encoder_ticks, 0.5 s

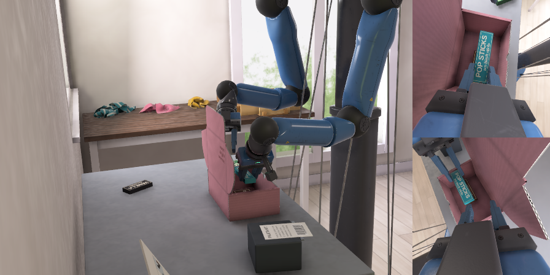R joints 8 -24 130 36 -78 -52, 389 -130 157, 50 50 -71, 72 -70 0, 40. L joints -9 10 92 41 -109 -95, 434 20 115, -26 -59 -76, -91 42 -1, 32. Torso joints 805. Base. Camera 1384 1047 622, -59 -76 -27, -78 62 -5
2137,1772,3530,2452,1163,1453,40,1947,2161,3091,2515,811,971,32,805,0,0,2048

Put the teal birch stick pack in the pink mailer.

2137,1772,3531,2452,1163,1453,40,1946,2160,2992,2497,887,905,27,805,0,0,2048
